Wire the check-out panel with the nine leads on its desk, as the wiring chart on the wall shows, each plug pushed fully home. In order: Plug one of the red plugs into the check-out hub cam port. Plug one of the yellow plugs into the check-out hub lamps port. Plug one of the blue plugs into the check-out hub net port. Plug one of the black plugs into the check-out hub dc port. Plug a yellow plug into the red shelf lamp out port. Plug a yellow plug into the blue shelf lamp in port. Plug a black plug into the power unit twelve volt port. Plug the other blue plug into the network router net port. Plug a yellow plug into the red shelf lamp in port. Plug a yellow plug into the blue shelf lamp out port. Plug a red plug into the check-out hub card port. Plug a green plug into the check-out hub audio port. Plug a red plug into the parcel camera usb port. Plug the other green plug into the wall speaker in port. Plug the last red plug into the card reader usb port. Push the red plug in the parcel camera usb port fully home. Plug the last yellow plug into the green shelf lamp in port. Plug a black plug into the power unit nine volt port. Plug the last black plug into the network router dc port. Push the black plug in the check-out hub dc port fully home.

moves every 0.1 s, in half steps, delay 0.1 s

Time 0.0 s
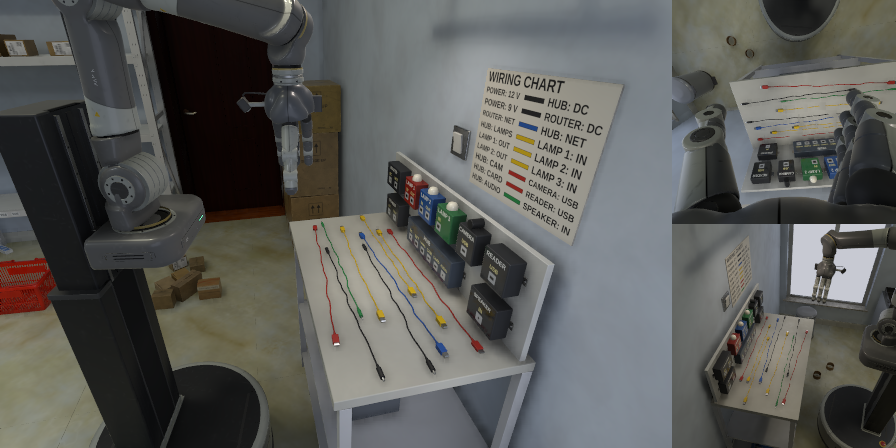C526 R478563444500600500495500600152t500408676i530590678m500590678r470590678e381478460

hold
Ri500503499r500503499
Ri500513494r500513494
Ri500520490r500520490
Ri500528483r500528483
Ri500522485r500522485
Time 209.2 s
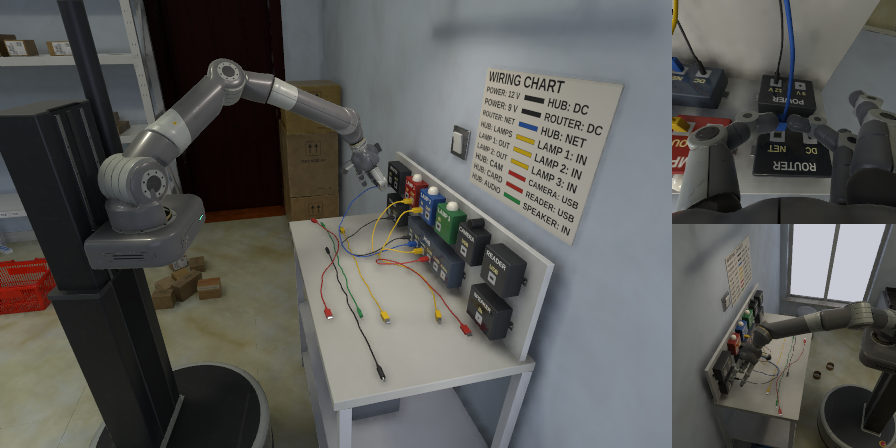C526 R540622574545588517467499594009t500481658i530594676m500514660r470594676e420528535

R508496501498498500500
R516492502494496501500
R521496504
R517500504
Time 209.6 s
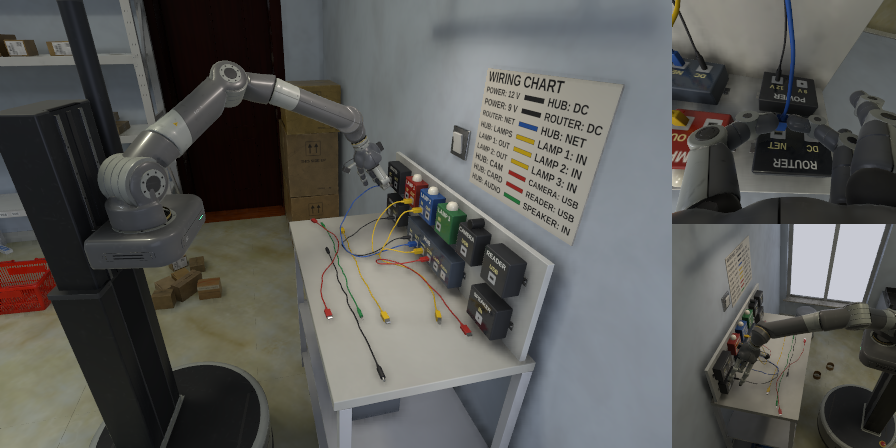C526 R543622575545588515465501594009t500481658i530594676m500514660r470595676e422529536

R512502503
R512502503
R513502505
R510502503
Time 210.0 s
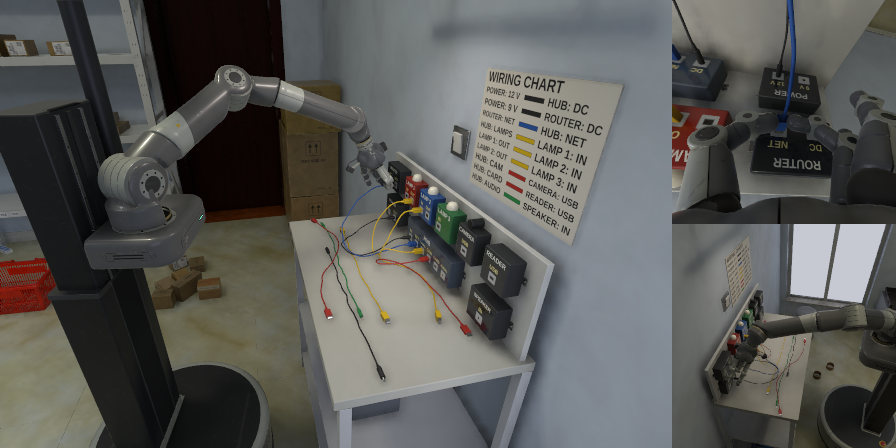C526 R546622575544588515465501594009t500481658i530594676m500514660r470595676e425532535

hold
Rt500508495m500487492
Rt500510494m500484491
Rt500511493m500482489
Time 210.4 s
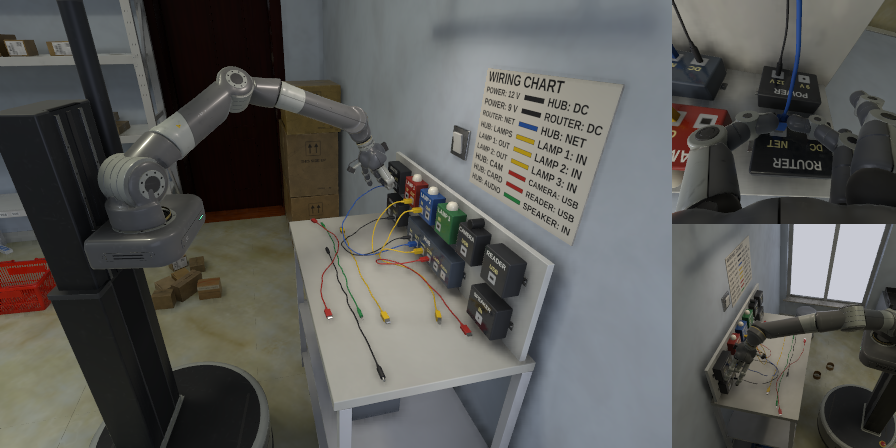C526 R547622576545588515465501594009t500481658i530594676m500514660r470595676e426533535

Rt500513493m500480488
R504498500t500515491m500477485
R508498501t500516490m500476484
R510500501502498496500
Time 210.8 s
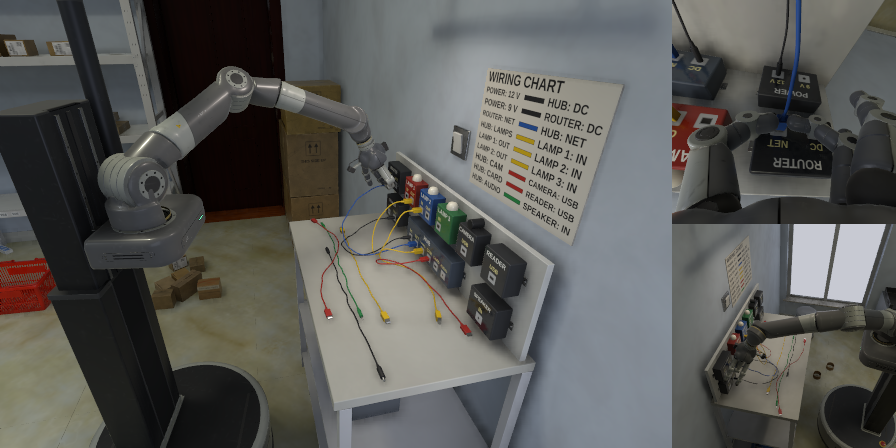C526 R547622576544588515465501594009t500481658i530594676m500514660r470595676e426533535

R510502501506498485500
R504502500509500475500
R502500500511500471500
R502500500511498473500
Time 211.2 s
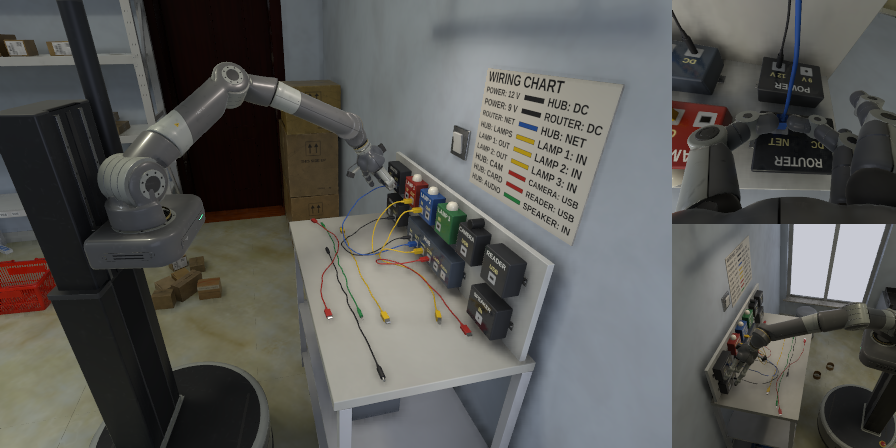C526 R548623576555581519465501594009t500481658i530594676m500514660r470595676e423530535

R504500500511498472500
R504504500509500475500
R504504500507500477500
R504502500508500479500
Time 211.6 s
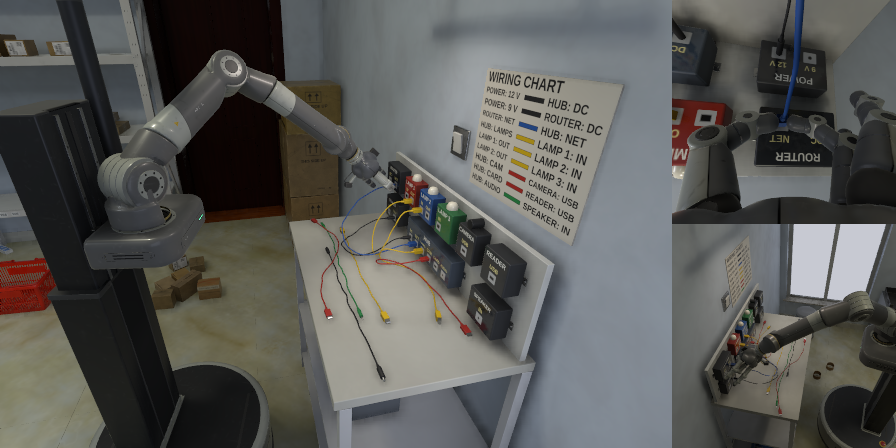C526 R548623576570567525465501594009t500481658i530594676m500513660r470595676e423522530

R508498501504498485500
R510496501501498494500
R514498502
R516498502
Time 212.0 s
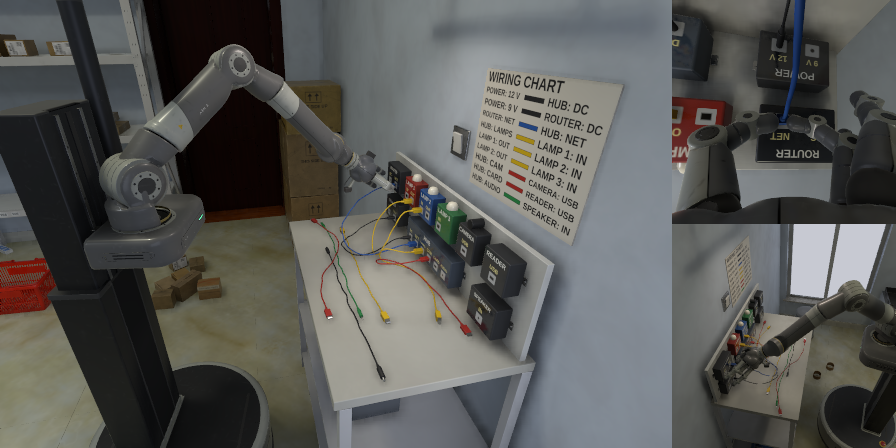C526 R548623576575560527465501594009t500481658i530594676m500513659r470595676e431517520

R518498502
R521498504
hold
hold
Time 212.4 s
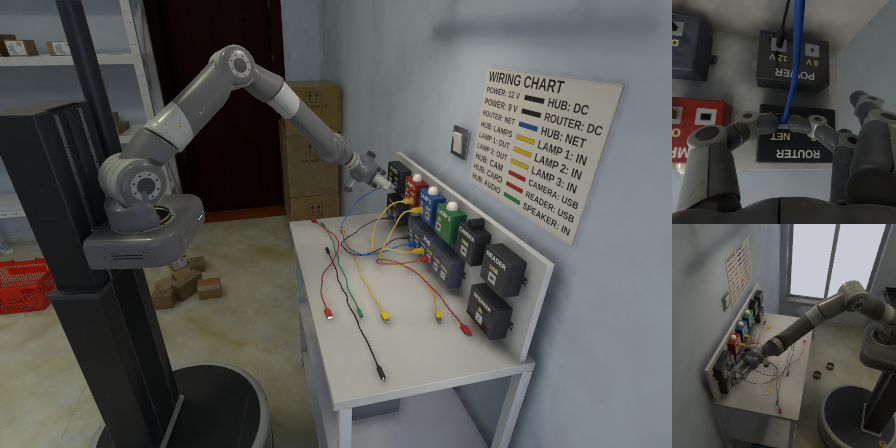C526 R549623576575560527465501594009t500481657i530594676m500514659r470595676e431517520

R510500503
R502500504
R498500502
R494500503
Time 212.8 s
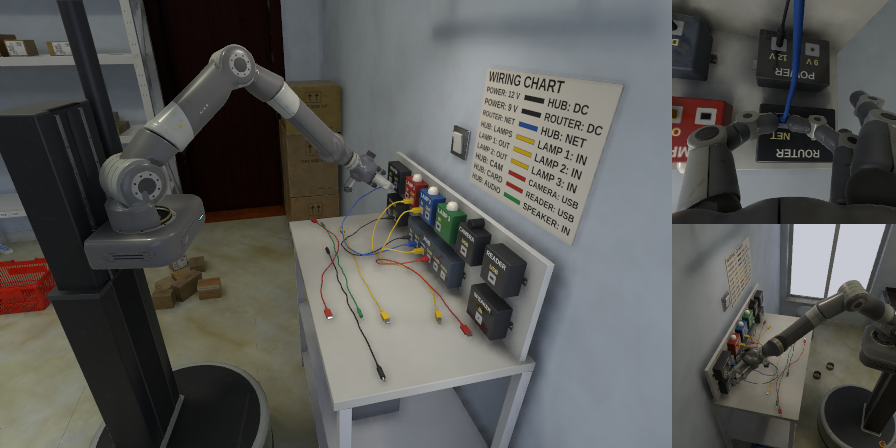C526 R548623576575560527465501594009t500481658i530594676m500514659r470595676e431517520

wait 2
R498502502t500512493m500482489
R500502502t500504498m500493497
Rt500499500m500501500
R498500502t500498500m500502500
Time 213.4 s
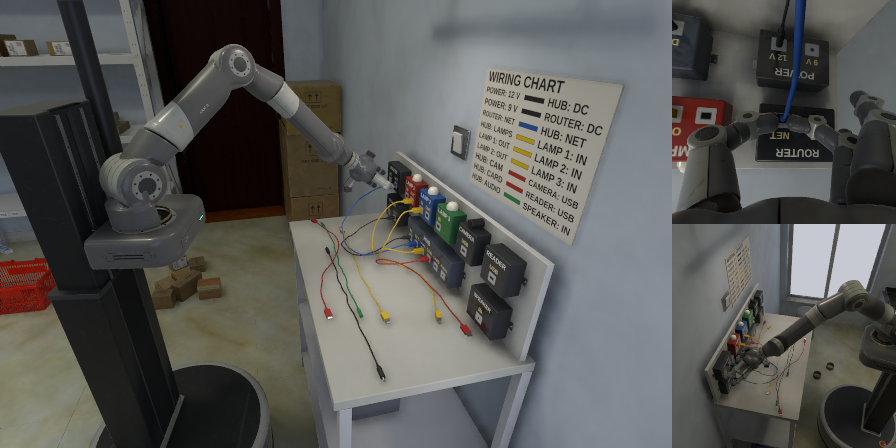C526 R548623576575560527465501594009t500481658i530594676m500513660r470595676e431517520

R494492499t500497500m500504500
R489482495500500502500t500496500m500504500
R487480492499502508500t500495500i500514493m500506500r500514492
R487478494498504514500t500498500i500520489r500517491
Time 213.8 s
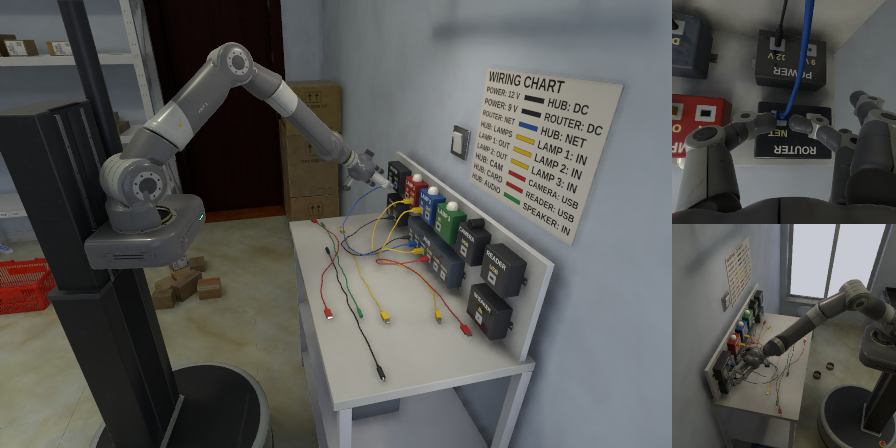C526 R547621576575560528465501594015t500478658i530594676m500517660r470595676e429515520

R486478502498504518500r500517490
R488474503498502518500i500515490r500515490
R490474499498504518500i500512491r500513490
R489476493497506525500i500510492r500510492
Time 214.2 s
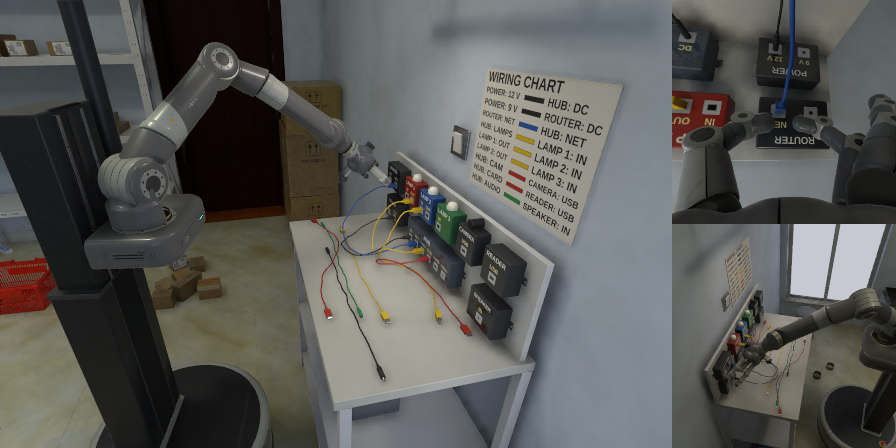C526 R544616576567569526467498594022t500476658i530614665m500521660r470614665e417518530

R485476496495506527500r500506495
R490478497497504523500
R492484497498504518500
R496490497497504512500
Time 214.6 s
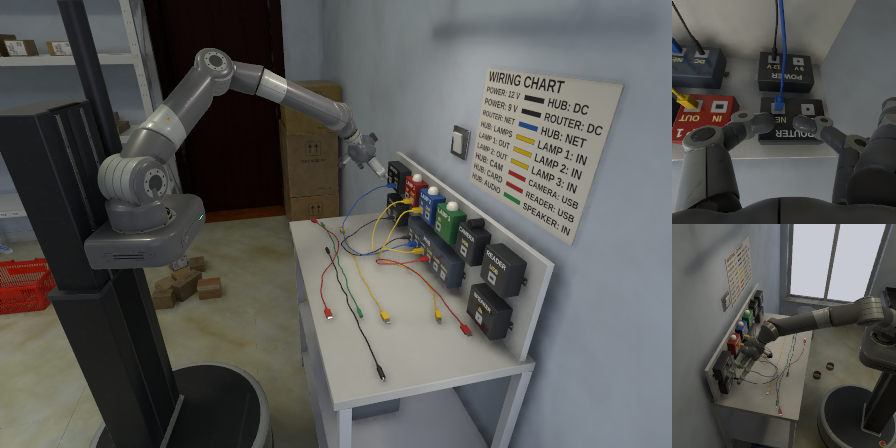C526 R541611575555581522471494595022t500476658i530624657m500521660r470624658e413521534

R498494498499502508500
R498498498
R500498498500500502500
hold
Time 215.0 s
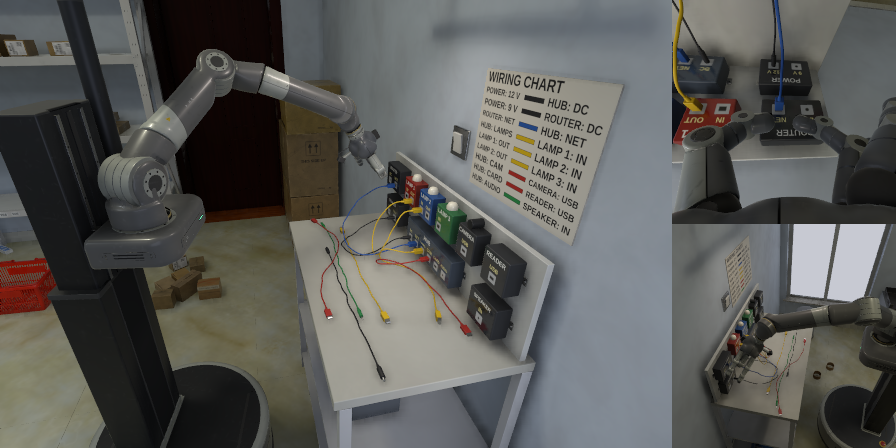C526 R540610574550584520473493596022t500476658i530624657m500521660r470624657e415521534

R500500500
hold
hold
R502504500500500496500m500501500
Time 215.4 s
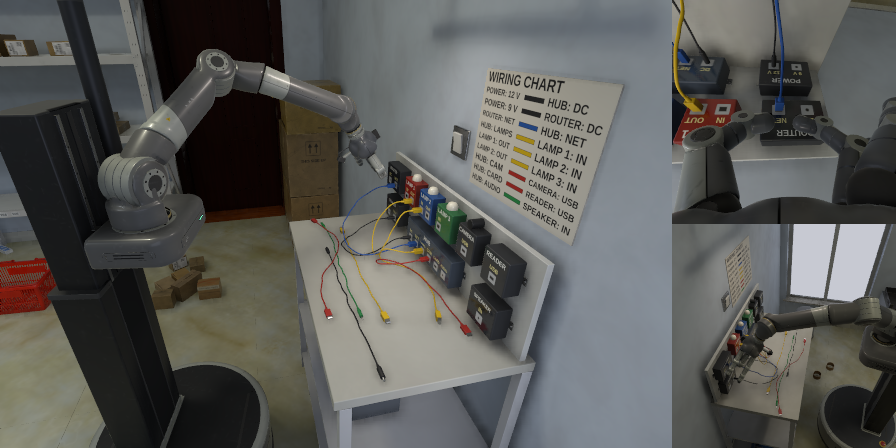C526 R540610574550584520473493596022t500476658i530624657m500521660r470624657e415521534

R504510502501502492500
R508516503504504483500
R511522505505504477500
R513526505505506473500
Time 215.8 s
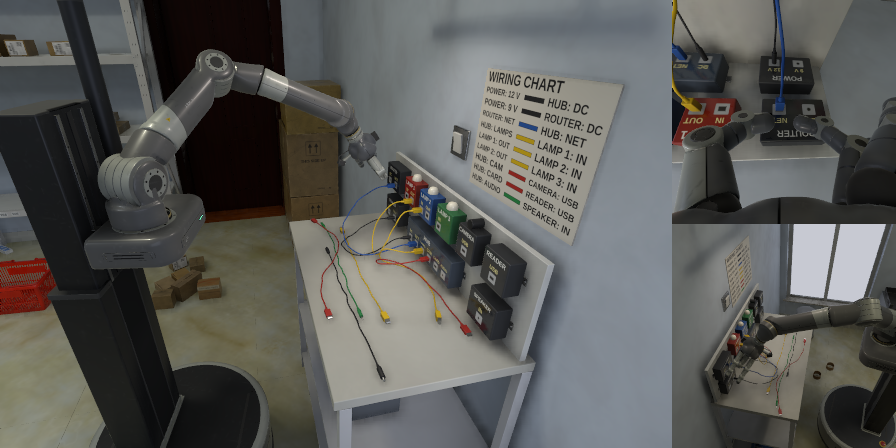C526 R541612575555581521474493596023t500476658i530624657m500522660r470624657e413522535

R515528504507506471500
R512526503507506471500
R512522499503506477500
R508524501502502486500
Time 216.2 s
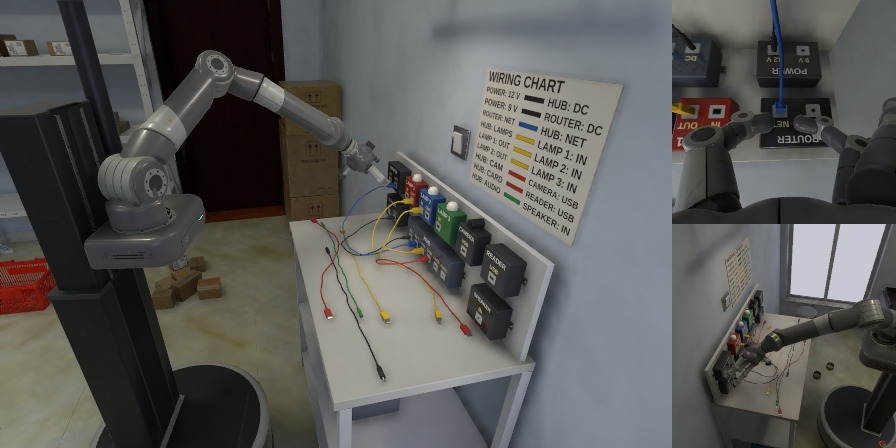C526 R544617576571567521477494597023t500476658i530624657m500522660r470624657e413522536

R506524503501500492500
R508518501
R504516503
R502512502
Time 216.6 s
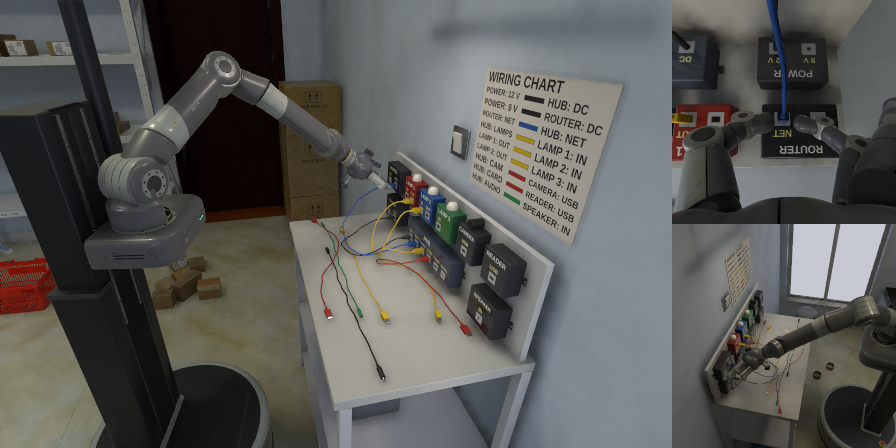C526 R546622576576562520478495597023t500476658i530624657m500522660r470624657e418523534

R504508498
hold
hold
hold
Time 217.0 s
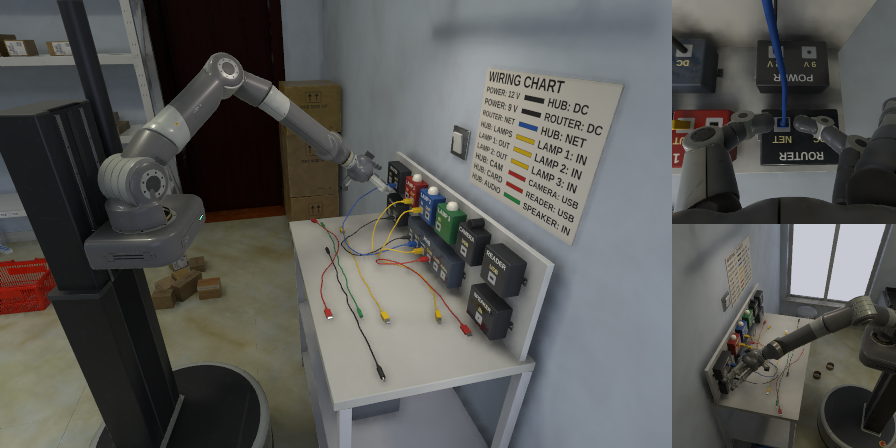C526 R547624576576562521478495597023t500476658i530624657m500522660r470624657e419523533

R500500500
Rt500504500m500496500
Rt500505500m500495500
Rt500505500m500495500
Rt500504500m500495500
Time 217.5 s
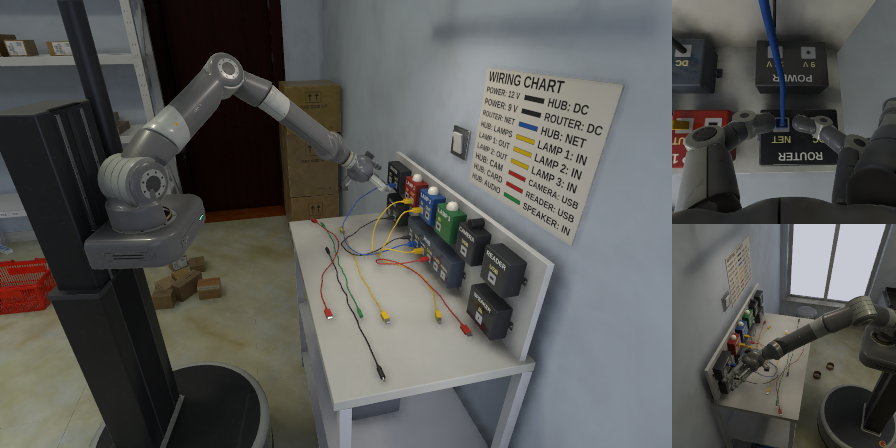C526 R547624576576562521478495597018t500479658i530624657m500519660r470624657e419523533

Rt500503500m500495500
Rt500498500m500495500
Rm500495500
Rm500495500
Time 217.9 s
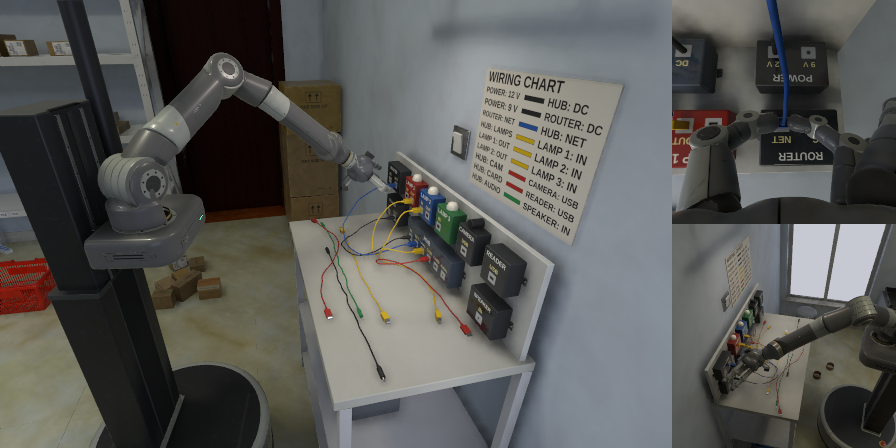C526 R547624576576562521478495597009t500481658i530624657m500514660r470624657e419523533

Rm500495500
Rt500504498m500496497
Rt500511495i500494505m500488492r500494505
Rt500516492i500493506m500480486r500493506
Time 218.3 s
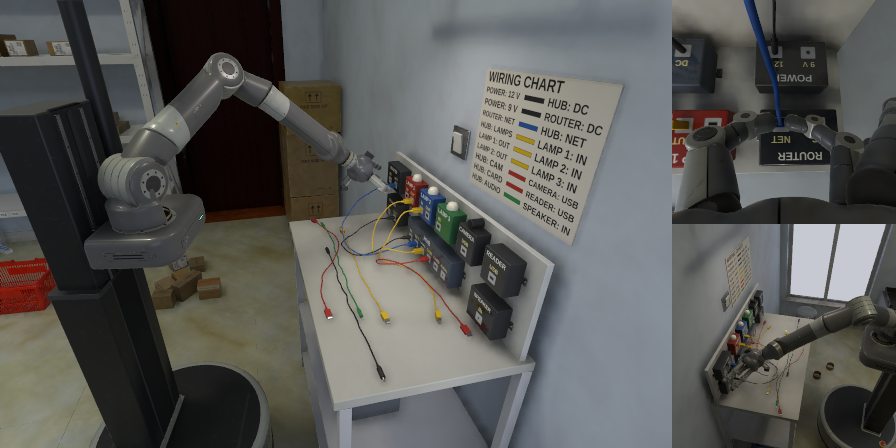C526 R547624576576562521477495597009t500479658i530624657m500510661r470624657e419523533

Rt500517491i500492506m500477484r500492506
Rt500517490i500492506m500476483r500492506
Rt500517490i500492506m500475483r500492506
Ri500492505r500492505
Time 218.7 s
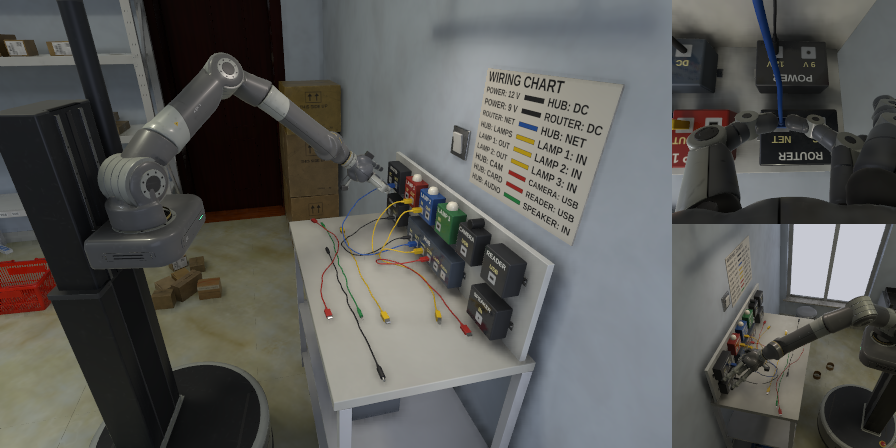C526 R547624576576562521478495597008t500480659i530615664m500512661r470615664e419523533

Ri500492505r500492505
Ri500508494r500508494
Ri500513490r500513490
Ri500513490r500513490
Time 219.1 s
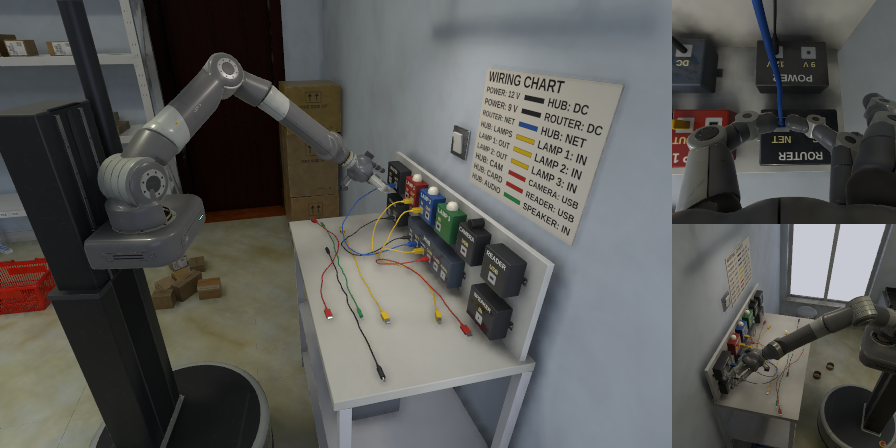C526 R547624576576562521478495597008t500480659i530609669m500512661r470609669e419523533

Ri500509493r500509493
hold
Ri500503497r500503497
Ri500503498r500503498
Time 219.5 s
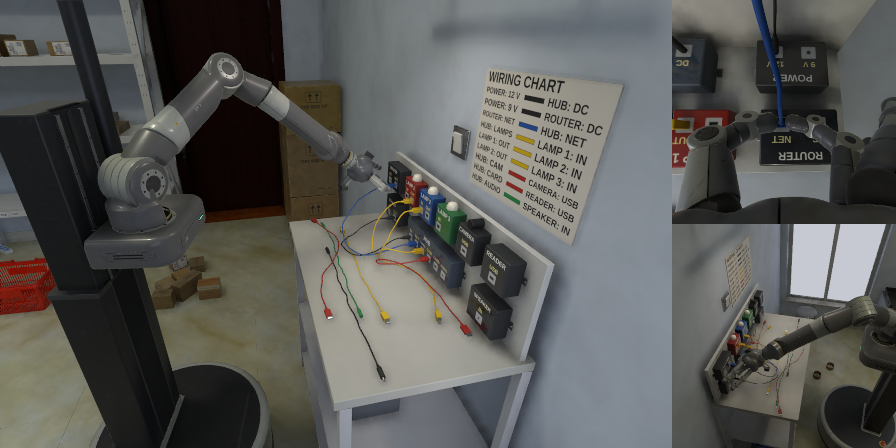C526 R547624576576562521478495597008t500480659i530624657m500512661r470624657e419523533

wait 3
R504498500
R510494499
R514494500
R516494500
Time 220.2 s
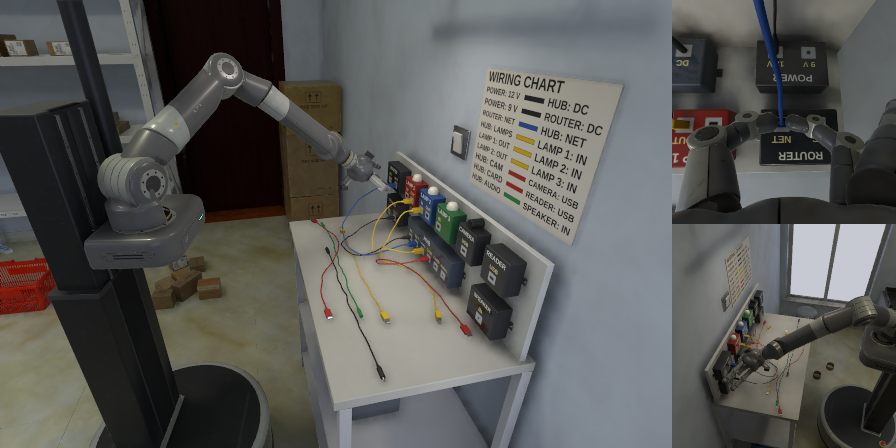C526 R547624576576562521477495597008t500481659i530627655m500512661r470627655e419524534

R520496500
R522496499
R524496499
R522496499
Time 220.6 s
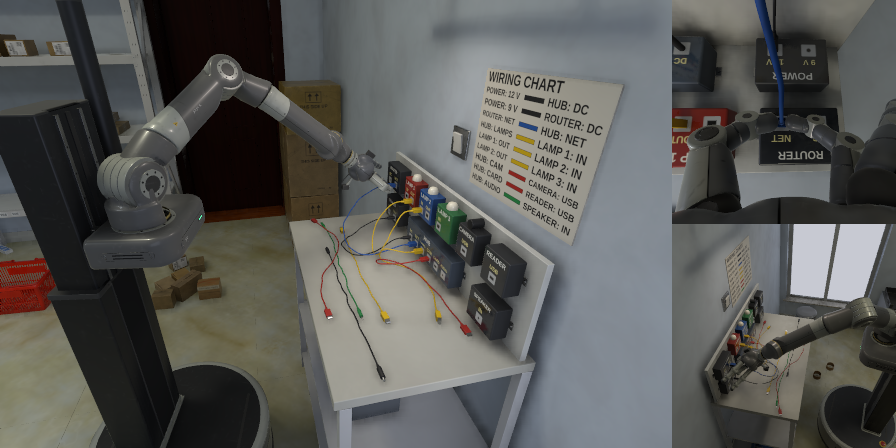C526 R548624576576562521477495597008t500481659i530627655m500512661r470626655e419525534

R520494500
R518496500
R512498499
R506498499
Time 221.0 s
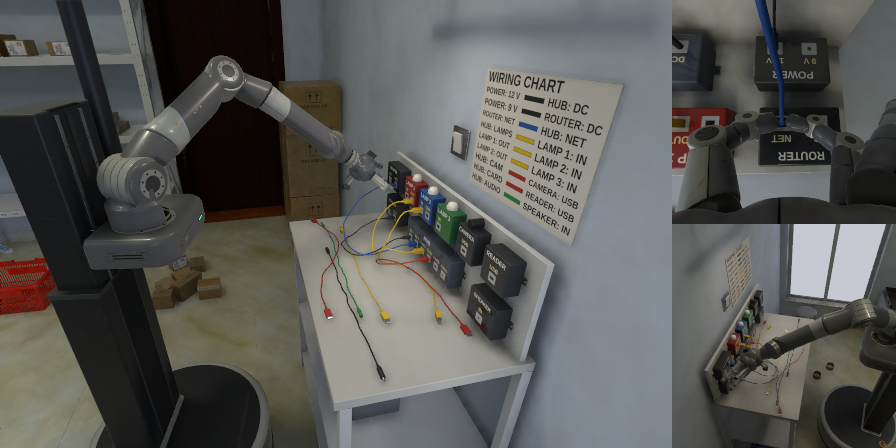C526 R549623577576562521477495597008t500481658i530627655m500512661r470626655e419526535

R500500500
R496500498
R494502499
hold
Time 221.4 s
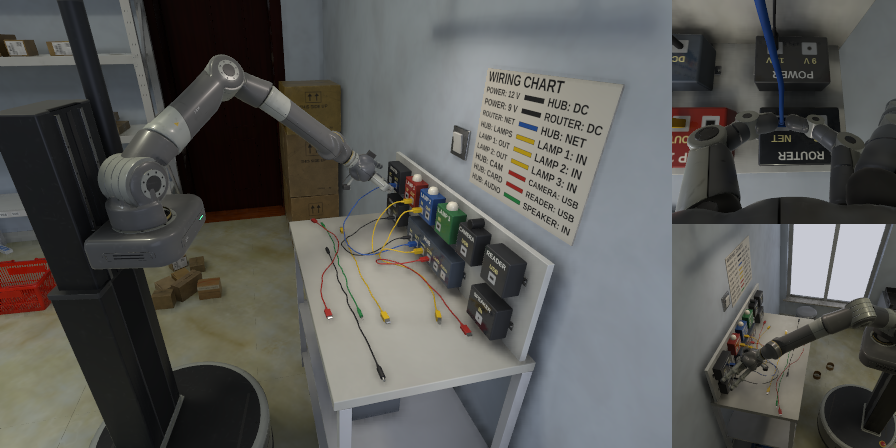C526 R548623577576562521478495597008t500481659i530627655m500512661r470626655e419525534

hold
hold
R498500500t500509495m500486492
R500500500t500501500m500499500
